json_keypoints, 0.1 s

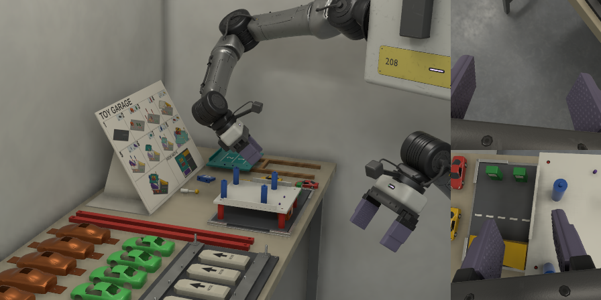R 252 -360 143, -50 49 -71, 70 71 0, 50. L 466 198 183, 54 -19 -82, -34 -94 0, 94. Base. Camera 1451 893 724, -62 -72 -31, -76 65 2
{"right": {"points": [312.2, -419.7, 227.9, 227.6, -385.3, 142.4, 276.7, -335.3, 142.7]}, "left": {"points": [401.1, 220.7, 281.2, 446.6, 144.2, 182.6, 485.2, 251.4, 183.0]}, "base": [0.0, 0.0, 0.000]}

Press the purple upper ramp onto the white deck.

{"right": {"points": [296.6, -419.8, 240.7, 211.9, -385.5, 155.4, 260.8, -335.4, 155.7]}, "left": {"points": [401.2, 220.7, 279.2, 446.6, 144.1, 180.6, 485.2, 251.4, 181.0]}, "base": [0.0, 0.2, 0.000]}
